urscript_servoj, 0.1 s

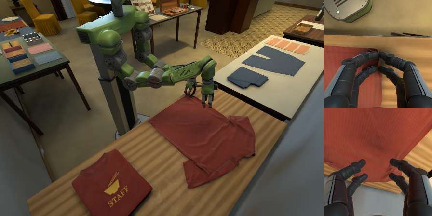R joints -3 33 61 28 54 -142 -31, 669 -166 1030, 21 0 -98, 1 100 0, 49, tips 18 -33 147, 18 33 146, -18 33 147, -18 -33 147. L joints -10 -5 55 62 59 -146 -48, 511 120 822, 0 0 -100, 45 89 0, 0, tips 18 8 144, 18 -7 143, -18 -8 144, -18 8 144. Torso joints 655. Base. Camera 653 -913 1694, -25 65 -71, 94 34 -2
servoj([-0.0603, 0.5762, 1.0625, 0.4876, 0.9483, -2.4728, -0.5471]) # right
rq_move(155) # right
set_thumb([0.018, -0.033, 0.147]) # right
set_index([0.018, 0.033, 0.146]) # right
set_middle([-0.018, 0.033, 0.147]) # right
set_ring([-0.018, -0.033, 0.147]) # right
servoj([-0.1801, -0.0796, 0.9592, 1.0750, 1.0226, -2.5537, -0.8368]) # left
rq_move(255) # left
set_thumb([0.018, 0.008, 0.144]) # left
set_index([0.018, -0.007, 0.143]) # left
set_middle([-0.018, -0.008, 0.144]) # left
set_ring([-0.018, 0.008, 0.144]) # left
set_torso([0.655])
set_base([0.000, 0.000, 0.0000])

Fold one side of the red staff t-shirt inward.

servoj([-0.2058, -0.0784, 0.9584, 1.0741, 1.0238, -2.5554, -0.8537]) # left
set_thumb([0.018, -0.017, 0.128]) # left
set_index([0.018, 0.028, 0.119]) # left
set_middle([-0.018, 0.030, 0.118]) # left
set_ring([-0.018, -0.030, 0.117]) # left
set_base([0.006, -0.011, 0.0382])
